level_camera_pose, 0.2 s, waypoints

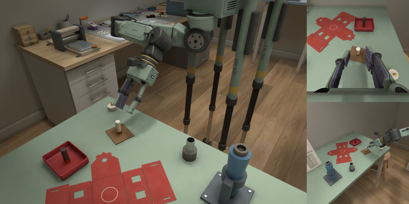R -103 420 593, -47 67 -57, -77 0 64, 42. Base. Camera 516, -2 57 82, 100 3 0
R474605398453567443423500564042 B500500500

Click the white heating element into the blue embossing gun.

R472609396453567443423500564042
